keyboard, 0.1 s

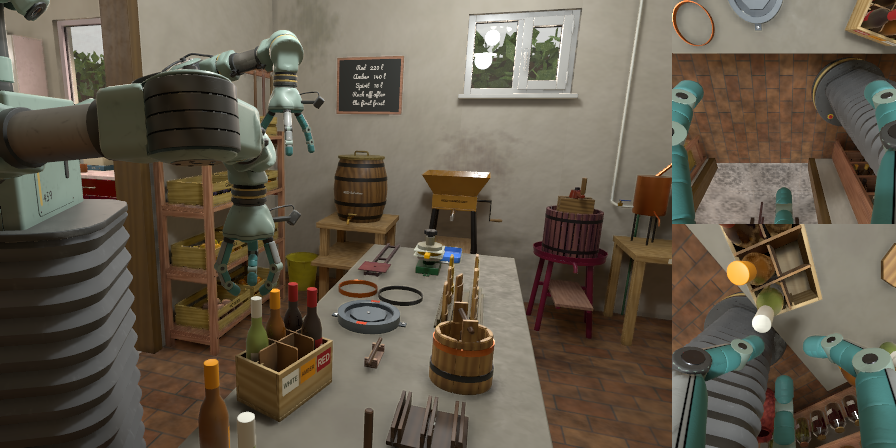R -150 285 769, -1 100 0, 8 0 -100, 40, tips 0 -28 146, 24 14 146, -24 14 147. L -127 62 1160, 0 100 0, 20 0 -98, 142, tips 0 82 147, 71 -41 147, -71 -41 147. Base. Camera 536, 0 22 98, 100 -2 0

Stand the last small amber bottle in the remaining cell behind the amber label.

R> a3 r1 s22 x1
